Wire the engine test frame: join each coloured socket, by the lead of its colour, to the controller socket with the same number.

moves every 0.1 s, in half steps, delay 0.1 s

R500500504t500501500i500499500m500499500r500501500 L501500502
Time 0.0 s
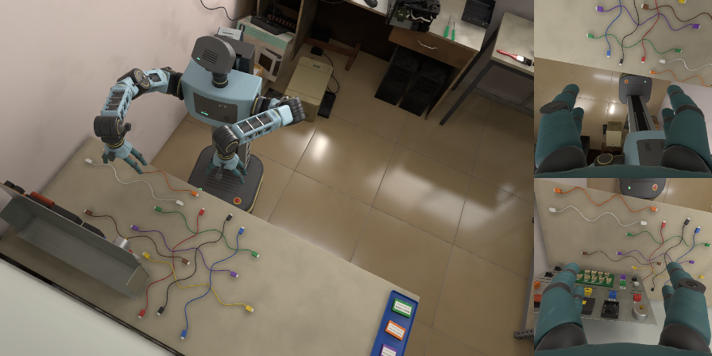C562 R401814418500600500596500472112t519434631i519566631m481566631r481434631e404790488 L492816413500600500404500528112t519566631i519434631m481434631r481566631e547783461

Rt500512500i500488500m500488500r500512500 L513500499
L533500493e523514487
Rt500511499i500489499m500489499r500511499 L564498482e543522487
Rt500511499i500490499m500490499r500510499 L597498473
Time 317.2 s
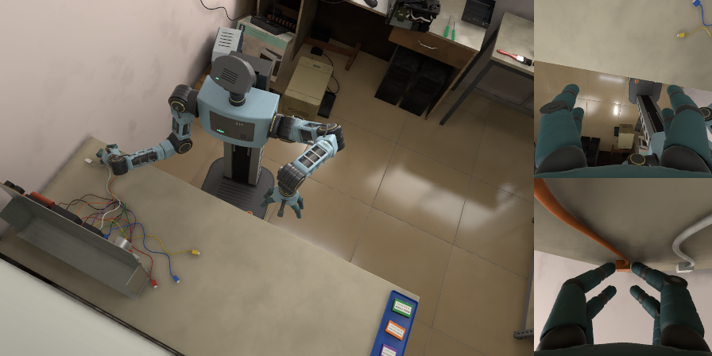C562 R343924492450557565421500439019t518484631i519519631m481517631r481483631e432905500 L543816382500600500404500527112t519566631i519434631m481434631r481566631e584790439

Rt500505500m500495500r500505500
Rt500500499i500498499m500495500r500505500
Rt500499499m500495500r500505500
Rm500495500r500505500
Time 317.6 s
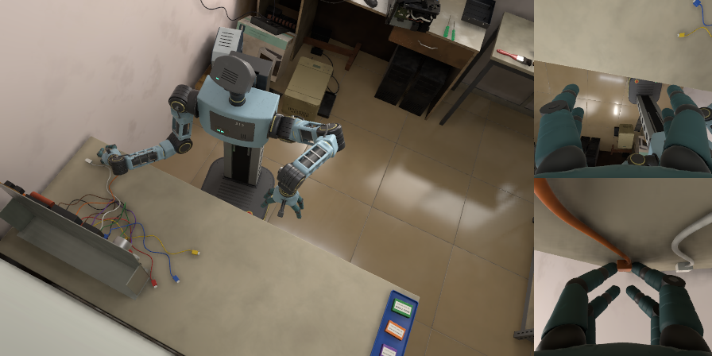C562 R343924492449557565421500439016t518486631i519518632m481511631r481489631e432905500 L543816382500600500404500527112t519566631i519434631m481434631r481566631e584790439

Rm500495500r500505500
R501500502i500499500m500495500r500505500
Rt500514494i500476489m500479488r500520488
Rt500528483i500457471m500462467r500538468
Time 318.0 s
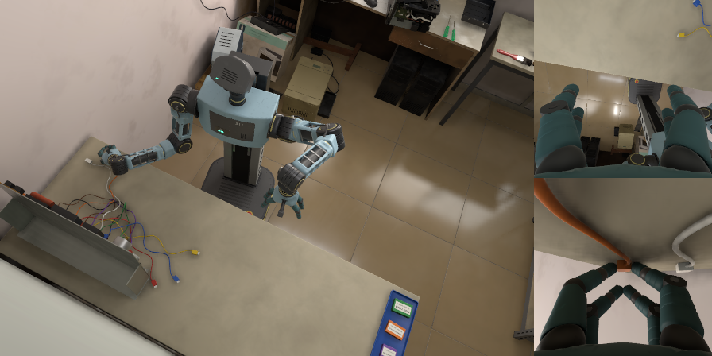C562 R343924492449557565421500439016t518486631i519518631m481507632r481494631e432905500 L542816382500600500404500527112t519566631i519434631m481434631r481566631e584790439

R501498502t500532478i500454462m500458457r500542458
R501496502t500527484i500459471m500463467r500537468
R503490501t500520490i500465479m500469477r500531477
R503480498t500515494i500472485m500476484r500524484
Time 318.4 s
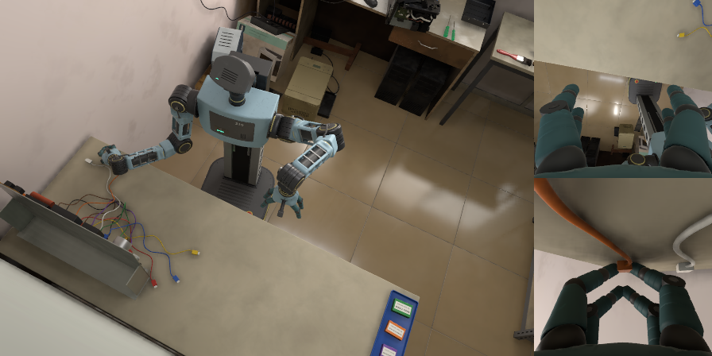C562 R343924493450557565421500439011t518488629i519515631m481504630r481495630e432905500 L542816382500600500404500527112t519566631i519434631m481434631r481566631e584790439

R506464494t500515493m500476483
R508452491t500516493m500475483
R508450491
R508456493
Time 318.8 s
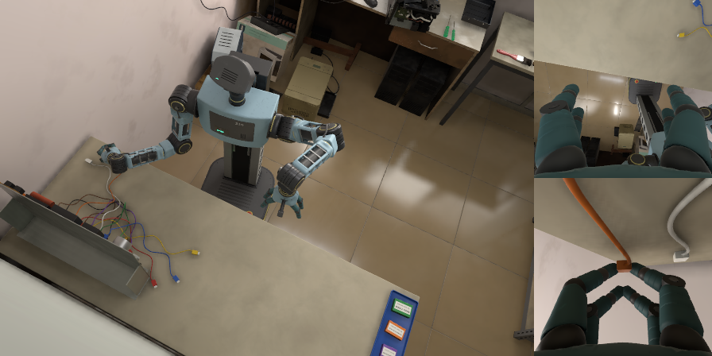C562 R344918491450557565421500438012t518488629i519515631m481505630r481495630e432905499 L542816382500600500404500527112t519566631i519434631m481434631r481566631e584790439

hold
R502486499
hold
hold
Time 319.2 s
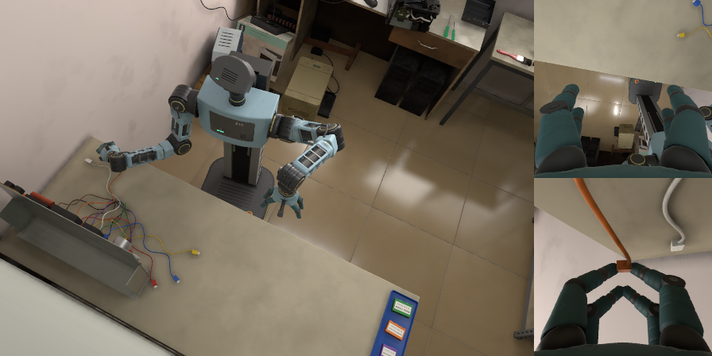C562 R344914490450557565421500438012t518488629i519515631m481505630r481495630e431905498 L542816382500600500404500527112t519566631i519434631m481434631r481566631e584790439

hold
R493490488
R485478474e484488463
R475462452e474478439
R468454440e467472429
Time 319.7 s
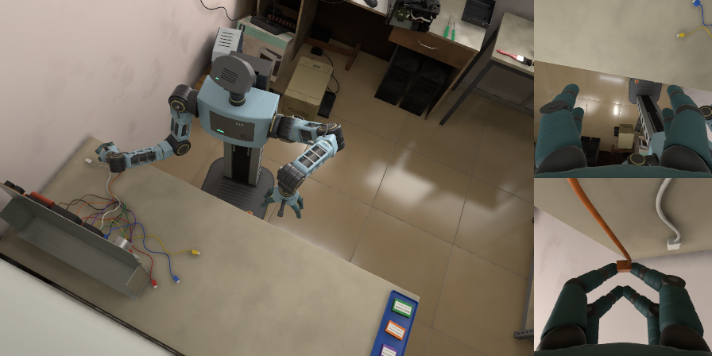C562 R343912488450557565421500439012t518488629i519515631m481505630r481495630e430904496 L542816382500600500404500527112t519566631i519434631m481434631r481566631e584790439

R468454440e470468430
R475462452e481472437
R484476472e492480458
hold
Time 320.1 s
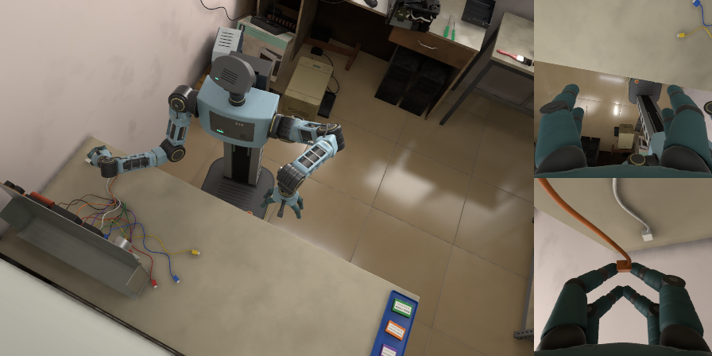C562 R338905479450557565421501439012t518487630i519515631m481505630r481495630e425899484 L542816382500600500404500527112t519566631i519434631m481434631r481566631e584790439

hold
hold
hold
B500500501
B498498510
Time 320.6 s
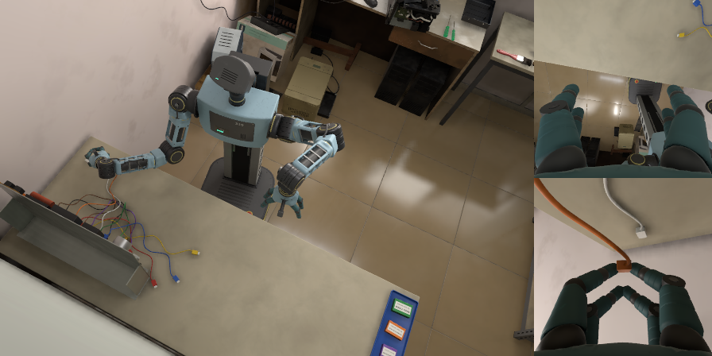C562 R338904477450557565421500439012t518487630i519515631m481505630r481495630e425898481 L542816382500600500404500527112t519566631i519434631m481434631r481566631e584790439

B495496527
B492493546
B489491558
B488490563
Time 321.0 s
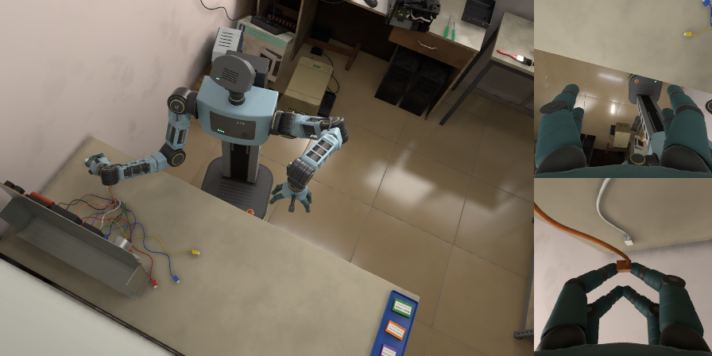C562 R340904465444557560427500432012t518487630i519515631m481505630r481495630e427898478 L553816389500600500402500519112t519566631i519434631m481434631r481566631e588790447

B489490560
B491492549
B494495532
B498498514
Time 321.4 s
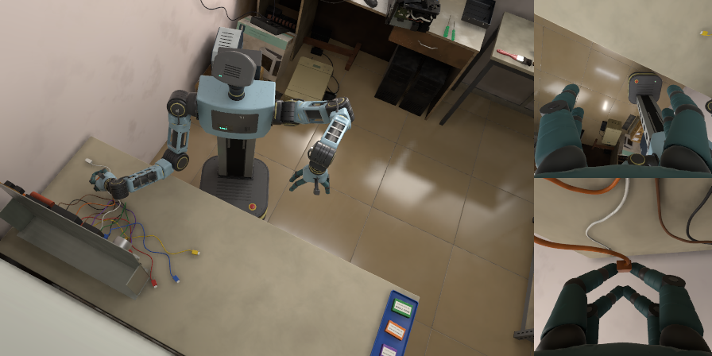C562 R347904445435557550439500421012t518487630i519515631m481505630r481495630e430898472 L569816404500600500400500503112t519566631i519434631m481434631r481566631e595790468

hold
hold
hold
R502498503498500501500
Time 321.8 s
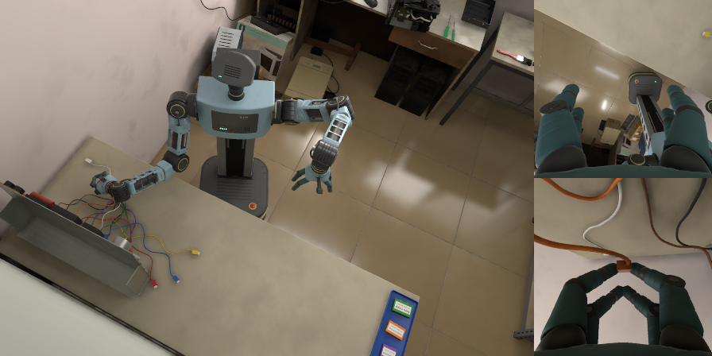C562 R348904443434557550440500420012t518487630i519515631m481505630r481495630e431898470 L570816404500600500400500501112t519566631i519434631m481434631r481566631e595790471

hold
R501500502
hold
hold
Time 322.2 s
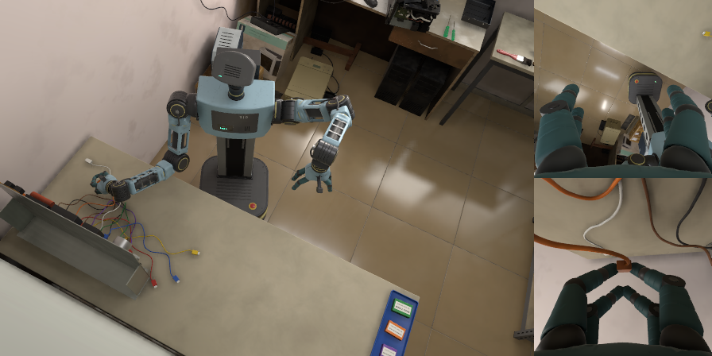C562 R348904443434557549440500420012t518487630i519515631m481505630r481495630e431898471 L570816405500600500400500501112t519566631i519434631m481434631r481566631e596790471

hold
hold
R490490503501490502500
R478480506499478503500
R461466508500460504500
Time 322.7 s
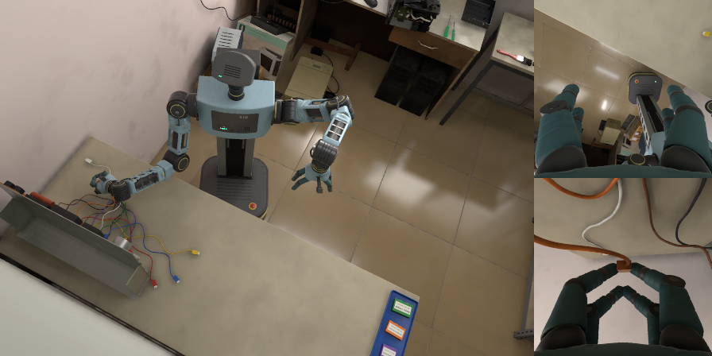C562 R347903443433557548442500419012t518487630i519515631m481505630r481495630e431898471 L570816405500600500400500501112t519566631i519434631m481434631r481566631e596790471

R446454510499446507500
R435446511500436509500
R432440513499430510500t500518492i500469482m500472481r500527481
R430438514499428510500t500522488i500464476m500468475r500532475
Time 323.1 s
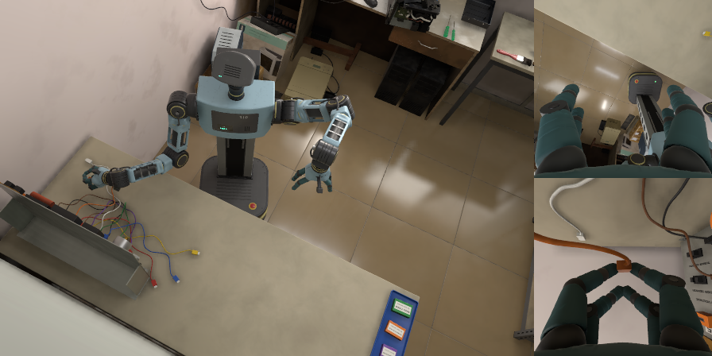C562 R338896444420554524470498405012t518488630i519515631m481505630r481495630e430901478 L570816405500600500400500501112t519566631i519434631m481434631r481566631e596790471

R429438513500428512500t500525485i500460471m500464469r500536469
R429438513500428512500t500529482i500456465m500460463r500539463
R429438513501428511500t500531479i500453459m500458457r500542457
R429438513501428511500t500534476i500451452m500456450r500543451
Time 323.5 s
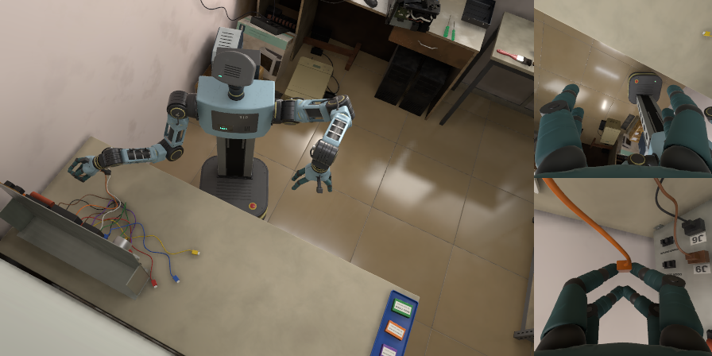C562 R325886444414550489511497401011t518488629i519515630m481505630r481496630e423903488 L570816405500600500400500501112t519566631i519434631m481434631r481566631e596790471

R430438510500428509500
R433444499499428507500r500543451
R436450488500428504500
R441458469503428501500
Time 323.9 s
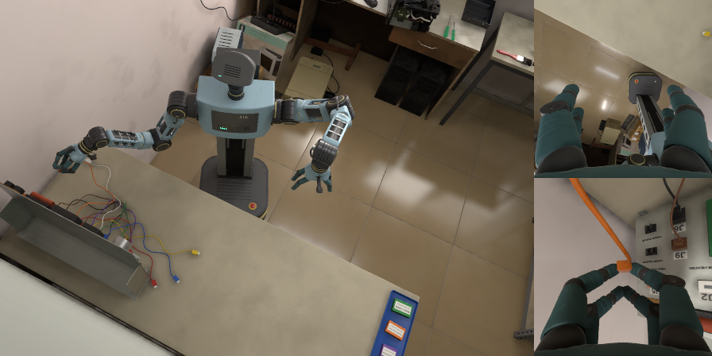C562 R314876444424546455551500414011t518488629i519515630m481505630r481496629e409900499 L570816405500600500400500501112t519566631i519434631m481434631r481566631e595790471

R446468453503428498500
R449476435506428494500
R450482425506432494500
R453486416506444494500
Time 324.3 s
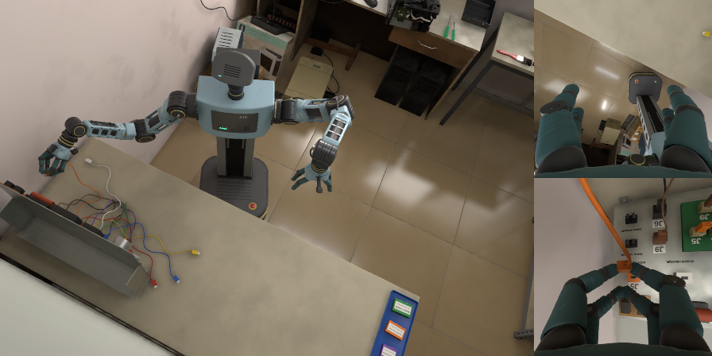C562 R305872434449549429581501442011t518488629i519515630m481505630r481496629e392889502 L570816405500600500400500501112t519566631i519434631m481434631r481566631e595790471

R455492417504462495500
R462498429502480496500
R471502445
R481502467
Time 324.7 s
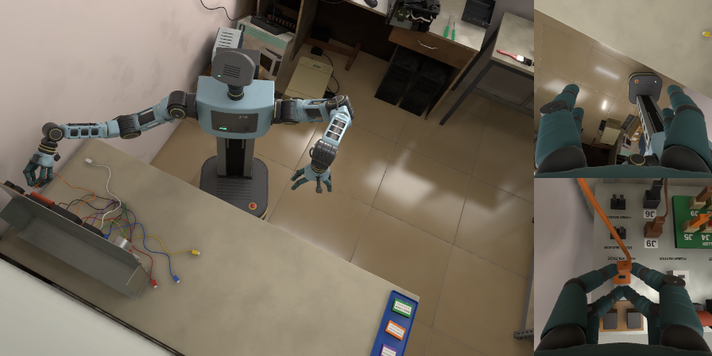C562 R298871420467552421592500461010t518488629i519515630m481505630r481496629e380873496 L570816405500600500400500501112t519566631i519434631m481434631r481566631e595790471

hold
hold
Rt501529481i499454460m500459459r500540460
Rt501525486i499459469m500463468r500536469
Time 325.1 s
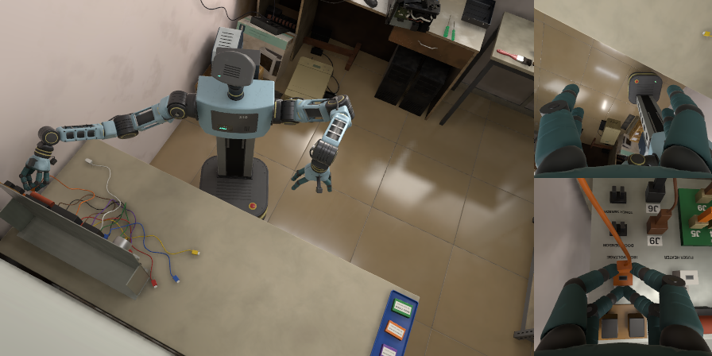C562 R296871417467552421592500462011t518488629i519515630m481505630r481496629e378869494 L570816405500600500400500501112t519566631i519434631m481434631r481566631e596790471

Rt500520490i499464477m500469476r500530477
Rt500515494i499471484m500475483r500524484
Ri499471484
R504496502
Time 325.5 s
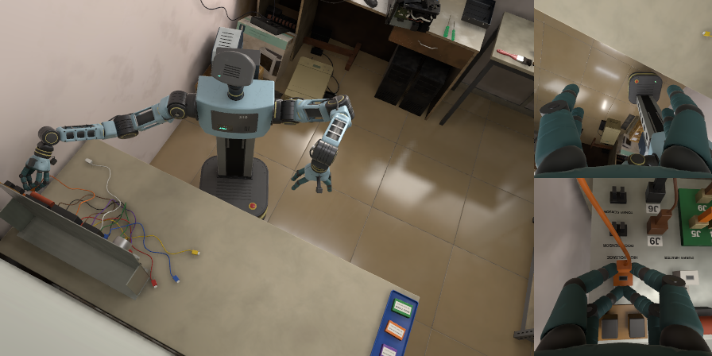C562 R296871417467552421592500461012t519487630i519515630m481505630r481495630e378870494 L570816405500600500400500501112t519566631i519434631m481434631r481566631e596790471

hold
hold
hold
R501486497
R497478490499500498500
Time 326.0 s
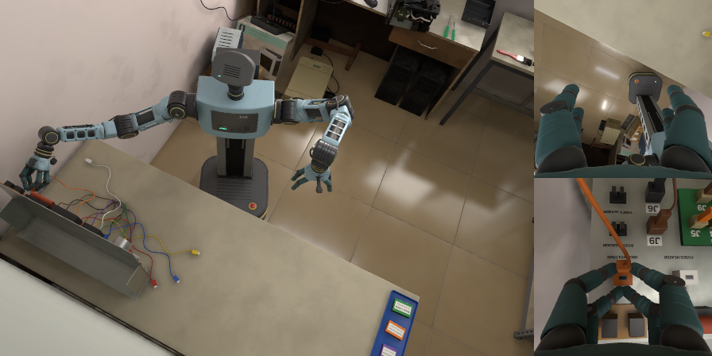C562 R297871417467552421592500461012t519487630i519515630m481505630r481495630e378870494 L570816405500600500400500501112t519566631i519434631m481434631r481566631e596790471

R494474485
R493480483
R494488485497500499500
R496494489
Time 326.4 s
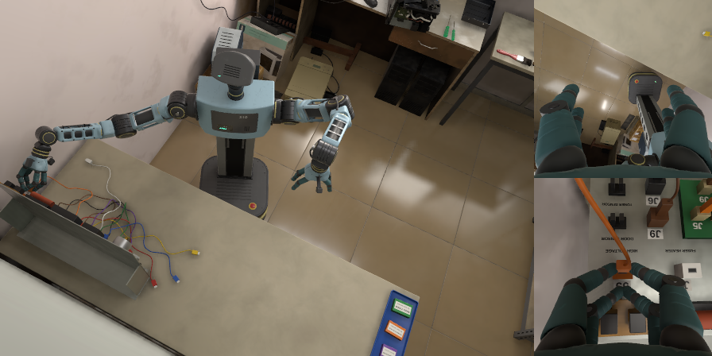C562 R295868414467552421592499461012t519487630i519515630m481505630r481495630e376866492 L570816405500600500400500501112t519566631i519434631m481434631r481566631e596790471

R498498492
R500496496
R500498496t500519491i500469482m500472481r500527481
Rt500522488i500464477m500468475r500532476
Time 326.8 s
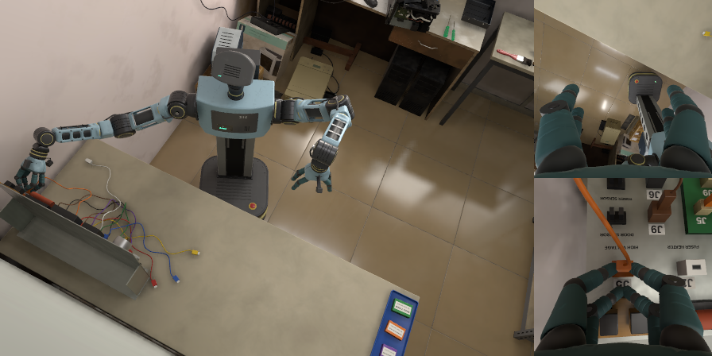C562 R295867413468551420592498461012t519487630i519515630m481505630r481495630e376864491 L570816405500600500400500501112t519566631i519434631m481434631r481566631e596790471

Rt500526485i500460471m500464469r500536470
Rt499529482i500456465m500460463r500539464
Rt499531480i500453459m500458457r500542458
Rt500534476i500451452m500456450r500544451
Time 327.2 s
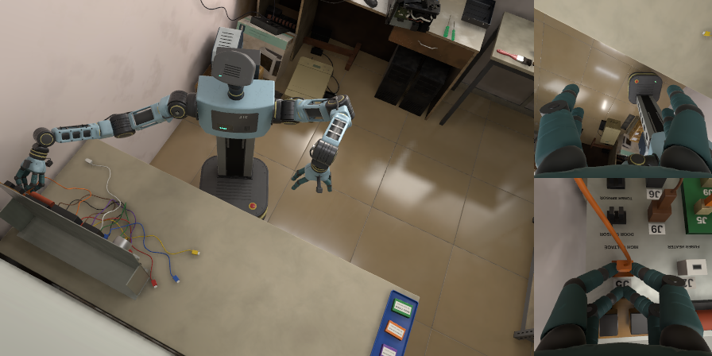C562 R295867412468552421592498461011t519488629i519515630m481505630r481496630e376864491 L570816405500600500400500502112t519566631i519434631m481434631r481566631e595790471

hold
hold
R498500492
R495502487498498501500
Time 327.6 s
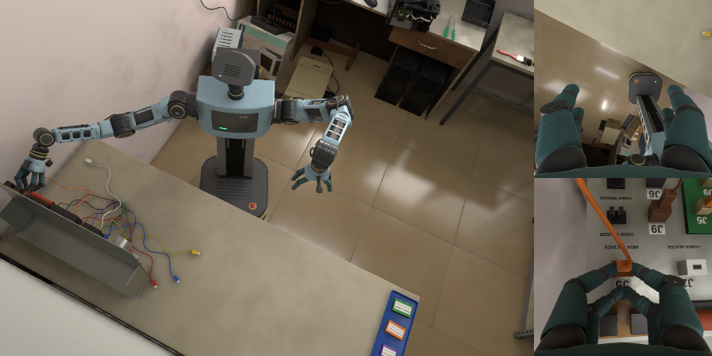C562 R295867412468552421592498461010t519488629i519515630m481504630r481496629e376864491 L570816405500600500400500501112t519566631i519434631m481434631r481566631e595790471

R492504482497498502500
R490506478497498502500
R490508478
Rt499534476i500451454
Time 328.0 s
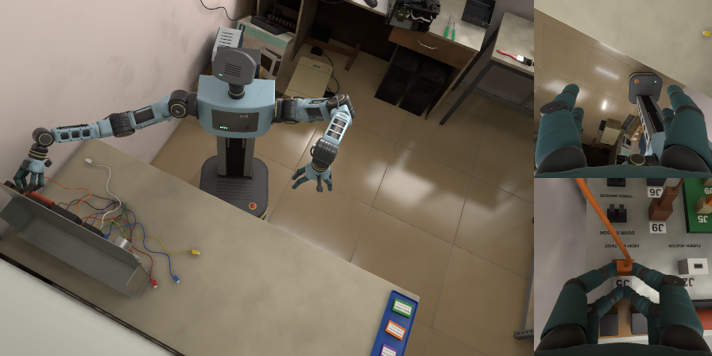C562 R294867412468551420593498462010t520488629i519515630m481504630r481496629e375862489 L570816406500600500400500502112t519566631i519434631m481434631r481566631e595790470

hold
hold
R496506489
hold
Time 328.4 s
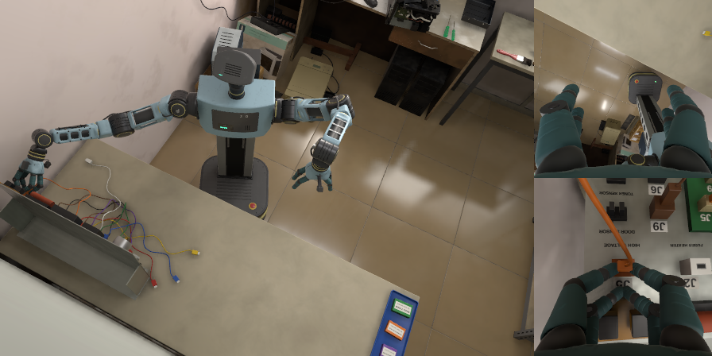C562 R294867411469551420593498463010t519489629i519515630m481504630r481496629e375861489 L570816406500600500400500501112t519566631i519434631m481434631r481566631e595790471

Rt499527484i500458469m500462466r500537467
R499504494500502500500t500510496i500483493m500484492r500515492
R502502499t500499500i500501500m500501500r500499500
R505500502500502500500t500497500i500503500m500503500r500497500
R506498503500502500500t500496500i500504500m500504500r500496500
R507496505
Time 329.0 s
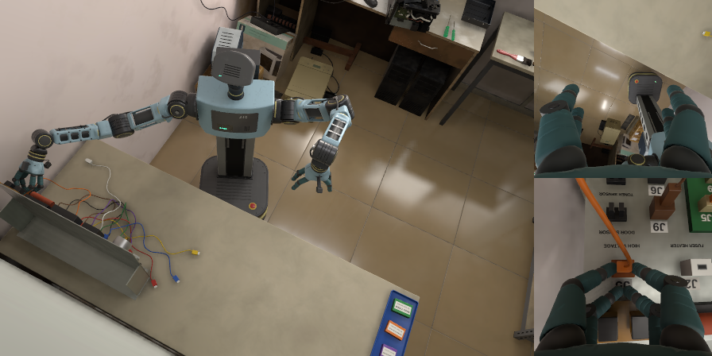C562 R294868410468552421592498462017t519485629i519518630m481508630r481493630e375862489 L570816405500600500400500501112t519566631i519434631m481434631r481566631e595790471

Ri500499500
hold
R506496506
R511496519
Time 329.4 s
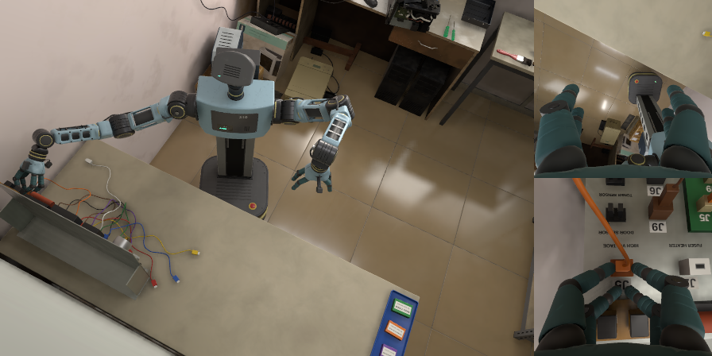C562 R294867411467551421592498461019t519483629i519518630m481510630r481490630e376863490 L570816405500600500400500501112t519566631i519434631m481434631r481566631e596790471

R522492538499502503500t500496501i500503500m500509500r500491500
R535490563497516506500t499493501i500504500m500512500r500489500e533576534
R547488584493532508500t499495502r500490501
R553490598490548510500t499498501m500506500r500494500
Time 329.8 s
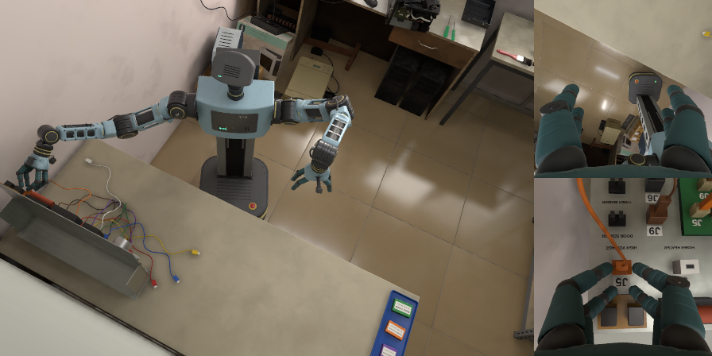C562 R298866417463550422590500457026t519478630i519520630m481518631r481483630e377869493 L570816405500600500400500501112t519566631i519434631m481434631r481566631e596790471

R555492602488560511500i500502501r500496501
R554498600487566510500
R551506595488568507500m500501500e591584515
R548520588490570503500
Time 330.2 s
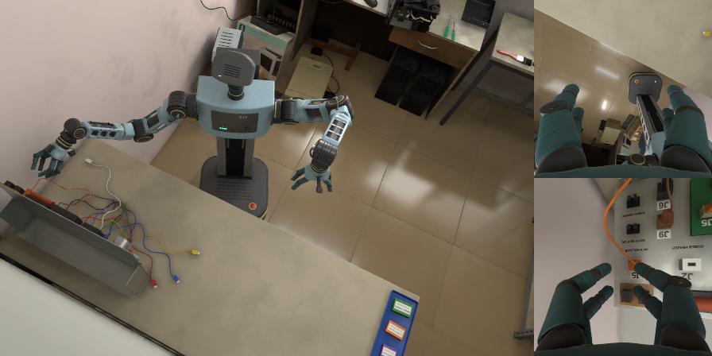C562 R306866434436542436571501430029t518477631i519523631m481522631r481478631e390887501 L570816405500600500400500501112t519566631i519434631m481434631r481566631e595790471

R546536582492570498500
R542550575495570491500
R539562570497570486500
R536570567499568482500
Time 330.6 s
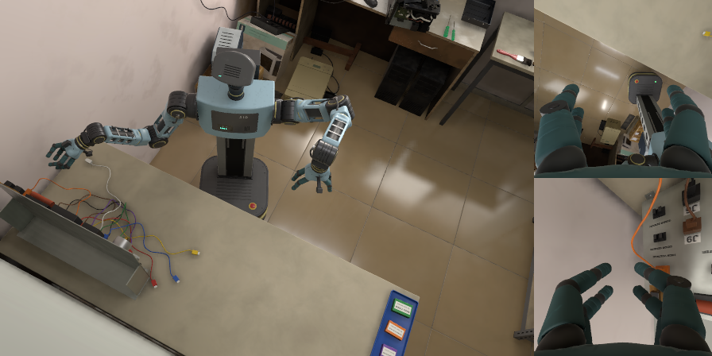C562 R312872449416542464538497408029t518478631i519523631m481522631r481478631e405898501 L570816405500600500400500501112t519566631i519434631m481434631r481566631e595790471

R535576565498568480500
R534576564500568479500
R534576564500570479500
R534578564500570479500
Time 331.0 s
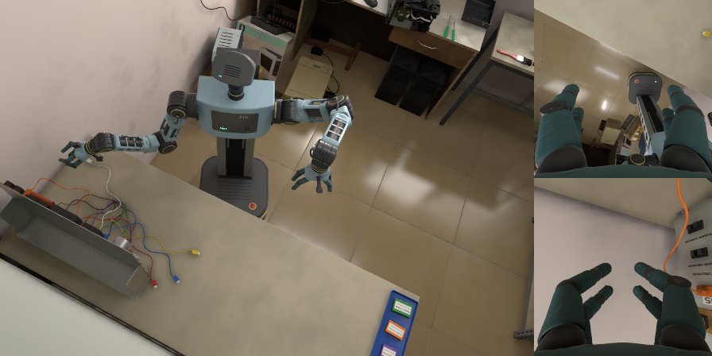C562 R317885461414551497499494400029t518478631i519523631m481522631r481478631e415902497 L570816405500600500400500501112t519566631i519434631m481434631r481566631e595790471

R534578564500568479500
R533576562500566479500
R532572560500564479500
R526560550500552484500
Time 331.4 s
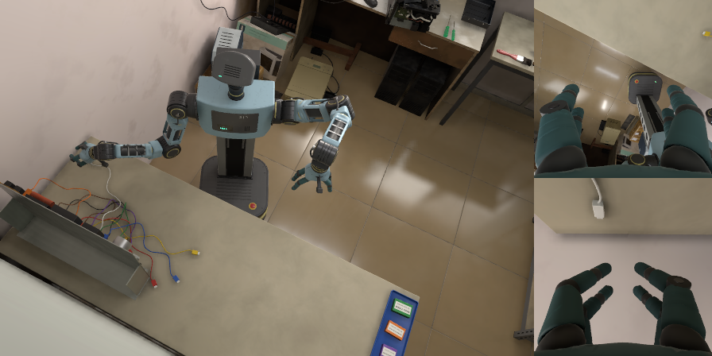C562 R323898472426561529461496408029t518478631i519523631m481522631r481478631e420903492 L570816405500600500400500501112t519566631i519434631m481434631r481566631e595790471

R519544538500540488500
R510526522501524493500
hold
R502502503
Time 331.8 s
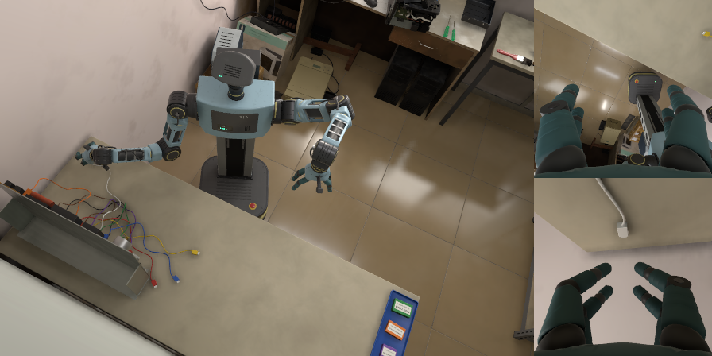C562 R326906479438565544442500419029t518478631i519523631m481522631r481478631e420903488 L570816405500600500400500501112t519566631i519434631m481434631r481566631e595790471

hold
hold
R498514504501496502500
R495532507503492505500
R492556509506486510500
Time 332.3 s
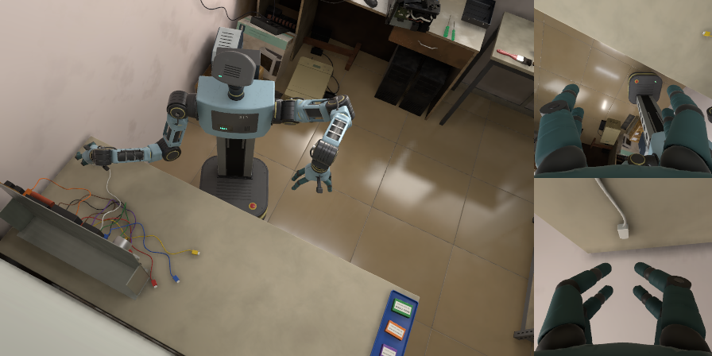C562 R326907479438565544442500419029t518478631i519523631m481522631r481478631e420902488 L570816405500600500400500501112t519566631i519434631m481434631r481566631e595790471

R489570513507482512500
R488572511507484512500
R489566513505488509500t500504501i500494500m500496501r500506500
R490552510503492505500
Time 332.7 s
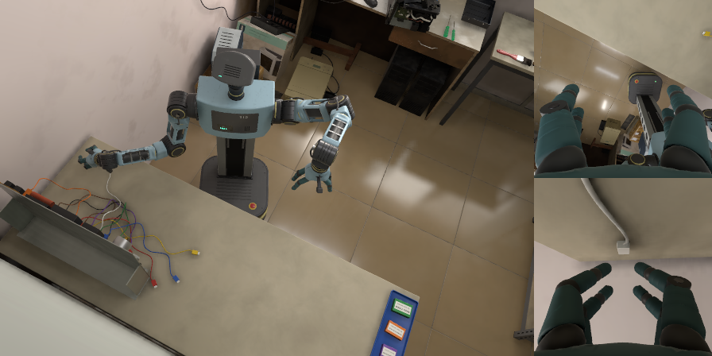C562 R324918480430559541449500414029t518478631i519523631m481522631r481478631e425905495 L570816405500600500400500501112t519566631i519434631m481434631r481566631e595790471

R491540508t500505500i500494500m500496500r500506500
R494522506t500506500i500494500m500494500r500506500
R498510504t500506500i500494500m500494500r500506500
Rt500501500i500497500m500495500r500506500
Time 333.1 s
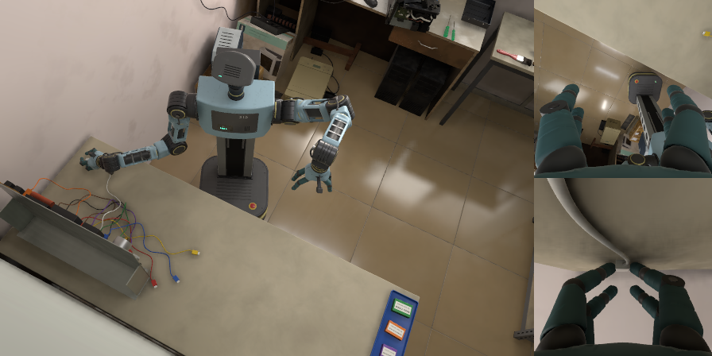C562 R322924481428557540451500413016t518484632i519516632m481516631r481485631e426905498 L570816405500600500400500501112t519566631i519434631m481434631r481566631e595790471

Ri500499500m500494500r500506500
Ri500499499m500494500r500506500
R498500501m500494500r500506500
Rm500494499
